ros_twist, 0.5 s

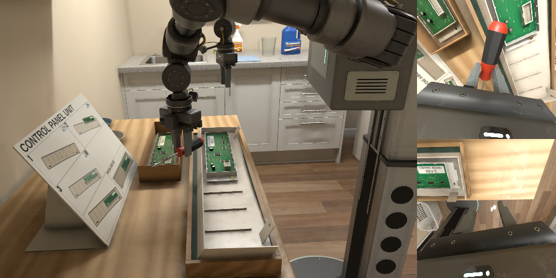R 420 -311 219, 0 0 -100, 34 -94 0, 48. L 514 169 141, 0 0 -100, -86 51 1, 28. Base. Camera 346 980 516, 11 -92 -38, -99 -10 -3

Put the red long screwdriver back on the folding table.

right_twist: {linear: {x: 0.000, y: -0.001, z: 0.000}, angular: {x: 0.00, y: 0.00, z: 0.00}}
right_gripper: {position: 0.048}
left_twist: {linear: {x: 0.000, y: 0.000, z: 0.000}, angular: {x: 0.00, y: 0.00, z: 0.00}}
left_gripper: {position: 0.001}
cmd_vel: {linear: {x: 0.000, y: 0.000}, angular: {z: -0.581}}
